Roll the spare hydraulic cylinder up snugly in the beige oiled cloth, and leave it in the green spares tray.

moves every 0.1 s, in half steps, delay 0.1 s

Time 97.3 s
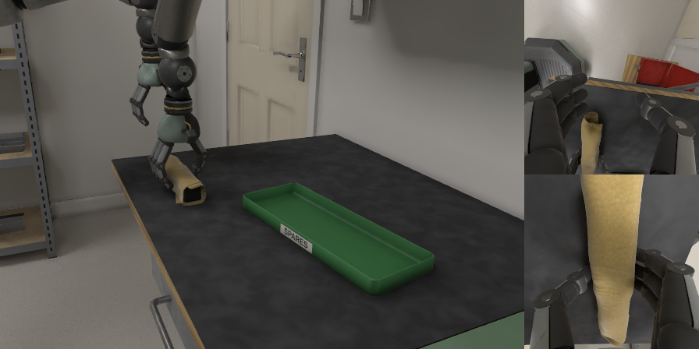C521 R457597493500600500414500450045t500467645i523531647m500530647r477530647e474484434 L429581562500600500587500550064t500542645i523460647m500460647r477460647e363480581

Rt500506500i500494500m500495500r500495500
Rt500506500m500494500r500495500
Rt500506500i500494500r500495500
Rt500502499i500493499m500493499r500494499
Ri500498499m500498499r500493499
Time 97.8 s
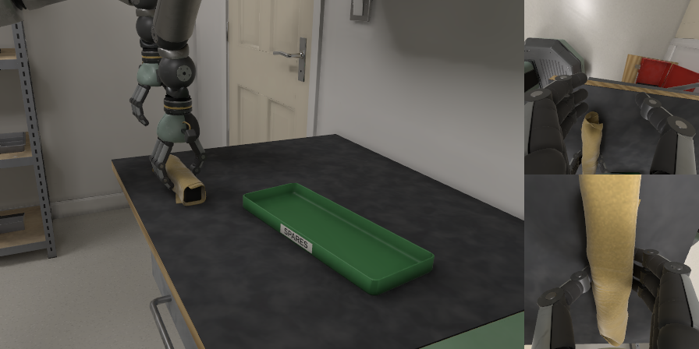C521 R457597493500600500413500450041t500469646i523529648m500527647r477525647e474484434 L429581562500600500587500550064t500542645i523460647m500460647r477460647e363480581

hold
Rt500502499r500494499
Rt500506498i500496499m500496499r500496499
Rt500518495i500490498m500490498r500491497
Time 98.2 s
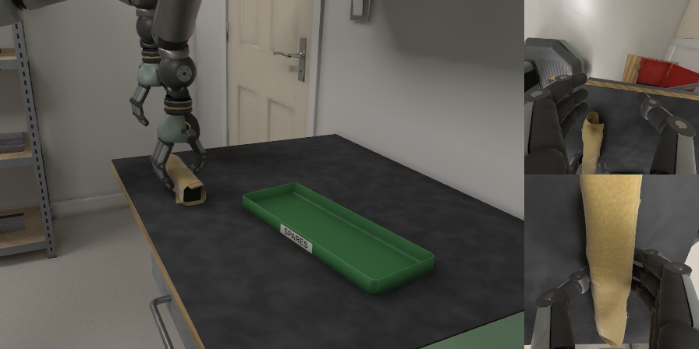C521 R457597493500600500414500450041t500468645i523529647m500527647r477525647e474484434 L429581562500600500587500550064t500542645i523460647m500460647r477460647e363480581

Rt500528490i500484496m500485496r500485495
Rt500531488i500483495m500483495r500483494
Rr500483495
hold
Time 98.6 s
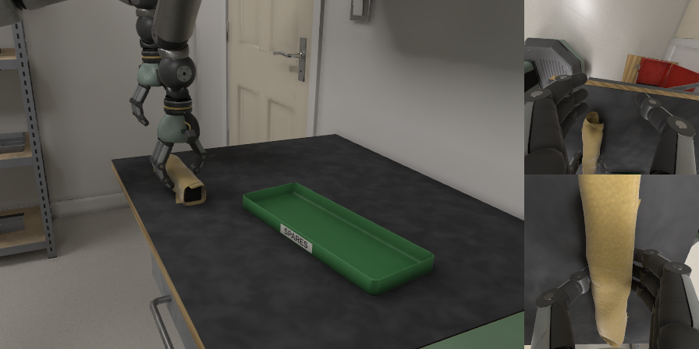C521 R457597493500600500413500450040t500469645i523529647m500527647r477524647e474484434 L429581562500600500587500550064t500542645i523460647m500460647r477460647e363480581

hold
R500488498
R500476496
R502460496
R502446496
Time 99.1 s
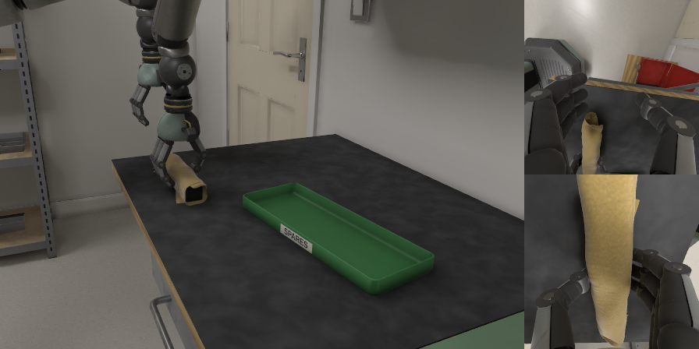C521 R457595493500600500413500450040t500469645i523528646m500527647r477525647e474482432 L429581562500600500587500550064t500542645i523460647m500460647r477460647e363480581

R502442494502498500500
R507440488
R519442479500498500500
R530450467
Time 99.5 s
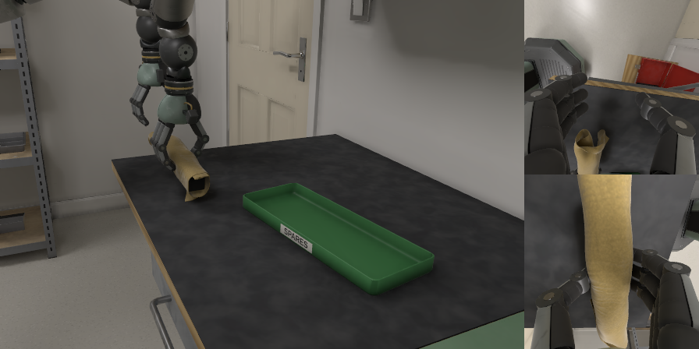C521 R459582491500600501414500449040t500469645i523528646m500527647r477525647e474475426 L429581562500600500587500550064t500542645i523460647m500460647r477460647e363480581

R547470448500496500500e507480448
R563482433e509486436
R568490427500496500500e511494430
R568492427e507496434
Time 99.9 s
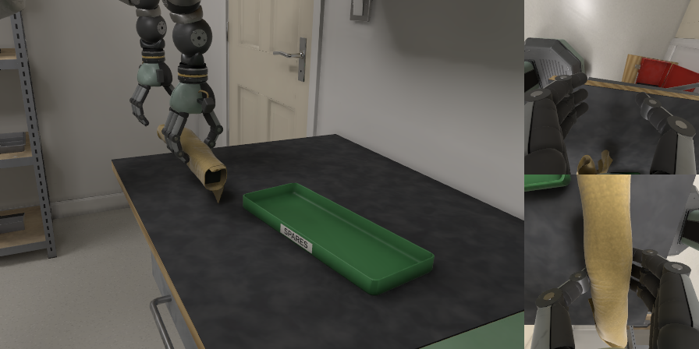C521 R470579480500600500415500447040t500469645i523528646m500527647r477525647e476471411 L429581562500600500587500550064t500542645i523460647m500460647r477460647e363480581

R568494427500498498500e507504434
R567494429500496498500e511522430
R567494429e509528434
R569494429500496498500e505528436
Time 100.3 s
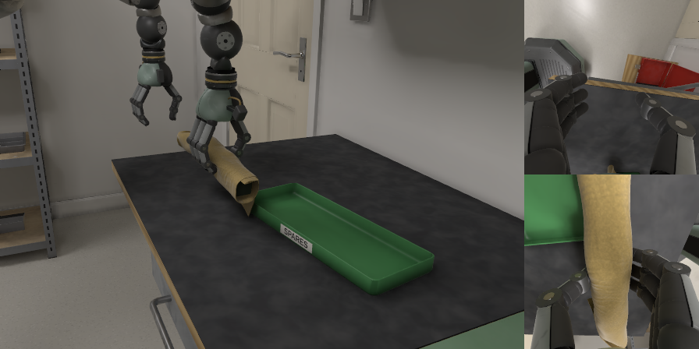C521 R487579462499600501417500445040t500469645i523528646m500527647r477525647e478475395 L429581562500600500587500550064t500542645i523460647m500460647r477460647e363480581

R568494427e501524442
R567492429500496498500e496512452
R565492431e494504462
R567492429498498498500e494504466
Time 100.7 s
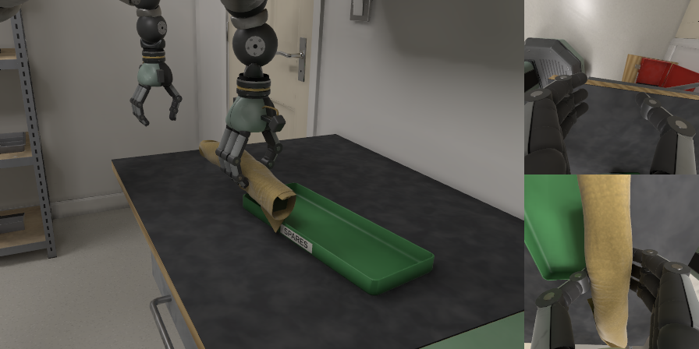C521 R502579446500600501418500442040t500469645i523528646m500527647r477525647e477478382 L429581562500600500587500550064t500542645i523460647m500460647r477460647e363480581

R565494431498496498500
R567494431500496498500e497520470
R567492431
R563492431498498498500
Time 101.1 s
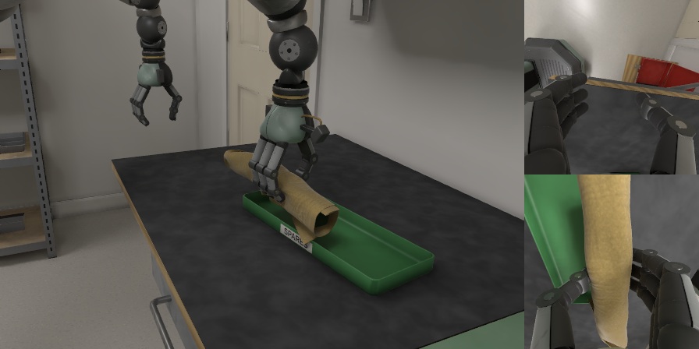C521 R516579432500600501419500441040t500469645i523528646m500527647r477525647e476482374 L429581562500600500587500550064t500542645i523460647m500460647r477460647e363481581

R551492444498496498500
R536492462
R517492483
hold
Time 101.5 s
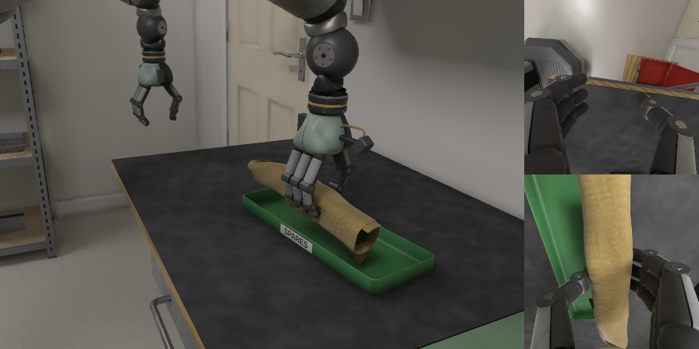C521 R526579421499600500420500439040t500469645i523528646m500527647r477525647e476483372 L429581562500600500587500550064t500542645i523460647m500460647r477460647e363481581

R496492500
hold
hold
hold
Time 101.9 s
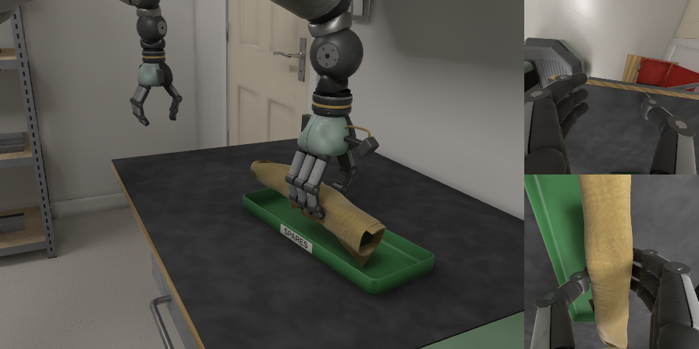C521 R526579421500600500421500439040t500469645i523528646m500527647r477525647e476483372 L429581562500600500587500550064t500542645i523460647m500460647r477460647e363481581

R496492504
R494490504
hold
R496492502
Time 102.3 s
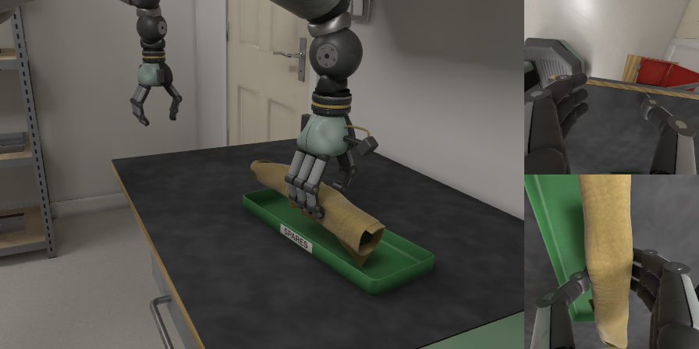C521 R526579422500600500420500439040t500469645i523528646m500527647r477525647e476483372 L429581562500600500587500550064t500542645i523460647m500460647r477460647e363481581

hold
hold
hold
R496492500
R500502496
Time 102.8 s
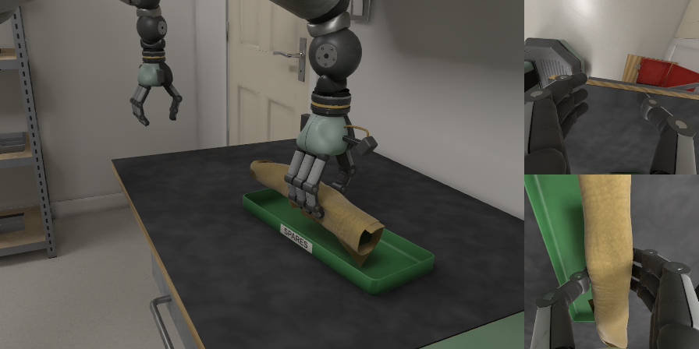C521 R526579422500600500420500439040t500469645i523528646m500527647r477525647e476483372 L429581562500600500587500550064t500542645i523460647m500460647r477460647e363481581

R504514494500502498500
R510528492500504498500
R516534495500504500500e513534517
R522530505500504500500
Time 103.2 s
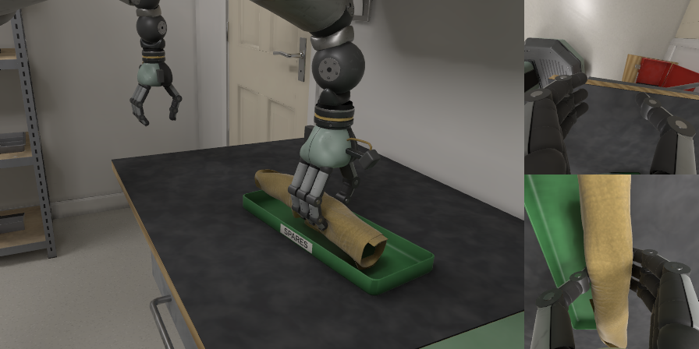C521 R529586420500600500419500441040t500469645i523528646m500527647r477525647e477487373 L429581562500600500587500550064t500542645i523460647m500460647r477460647e363481581

R527522515
R529512523
R527510523
R525510521e514528547
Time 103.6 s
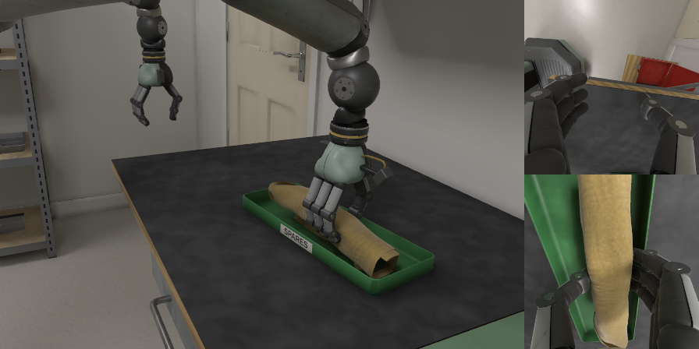C521 R536591425500600500419500442040t500469645i523528646m500527647r477525647e480491382 L429581562500600500587500550064t500542645i523460647m500460647r477460647e363481581

R521512517
R515512511
R510510508
R504506504
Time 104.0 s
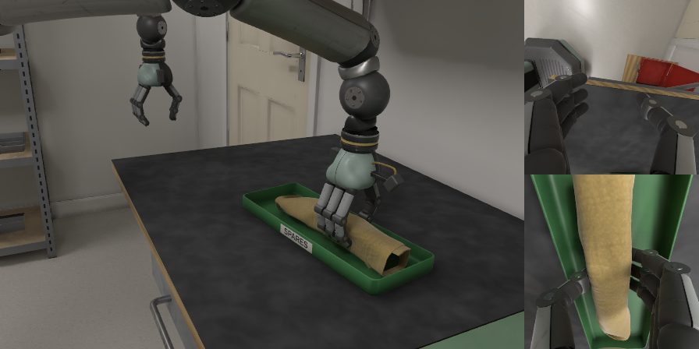C521 R540595427500600500418500442040t500470645i523528646m500527647r477525647e482496388 L429581562500600500587500550064t500542645i523460647m500460647r477460647e363480581

R502506504
hold
hold
R498502500
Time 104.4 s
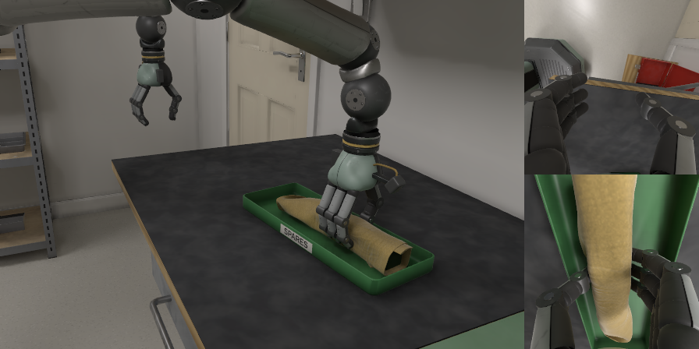C521 R541595428500600500418500442040t500470645i523528646m500527647r477525647e482496389 L429581562500600500587500550064t500542645i523460647m500460647r477460647e363480581

hold
R498494500i500484496
hold
hold
hold
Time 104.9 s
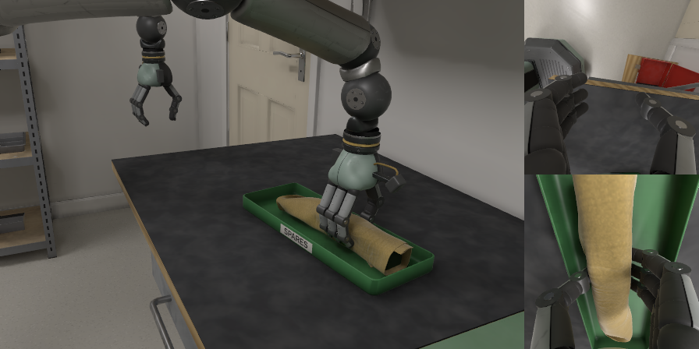C521 R541595428500600500418500442040t500470645i523528646m500527647r477525647e482496389 L429581562500600500587500550064t500542645i523460647m500460647r477460647e363480581

hold
R496492500
hold
hold
hold
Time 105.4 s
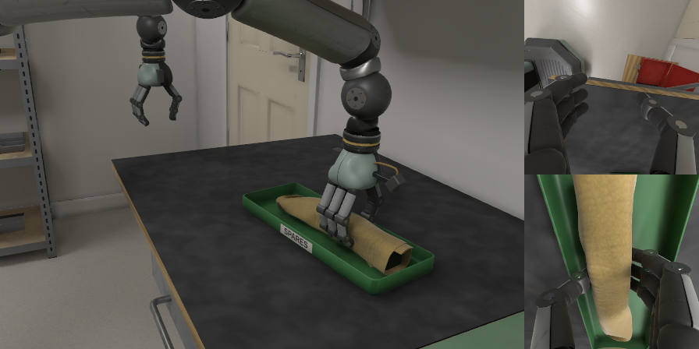C521 R541595428500600500419500442040t500470645i523528646m500527647r477525647e482496389 L429581562500600500587500550064t500542645i523460647m500460647r477460647e363480581

R496492500
hold
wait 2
R496498500
Rt500524492i500488497m500488497r500487496
